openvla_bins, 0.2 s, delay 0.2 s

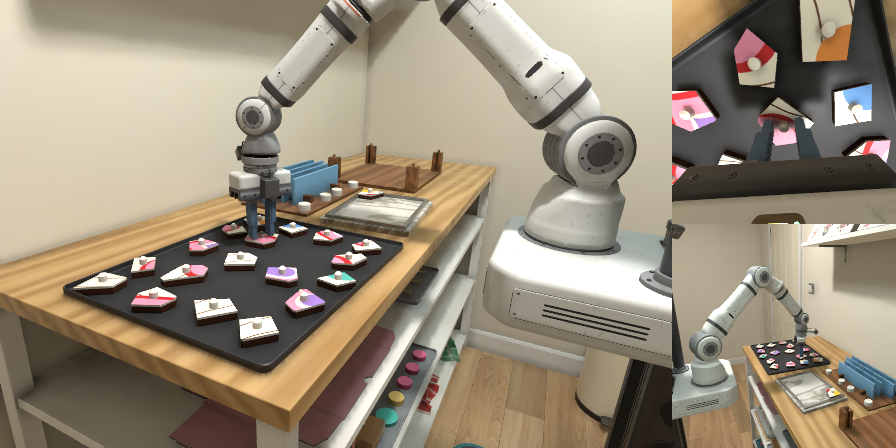R -149 14 866, -4 95 31, 78 -17 60, 26. Base. Camera 1200, 4 -95 -31

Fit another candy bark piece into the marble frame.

128 128 128 128 128 128 0 128 128 128
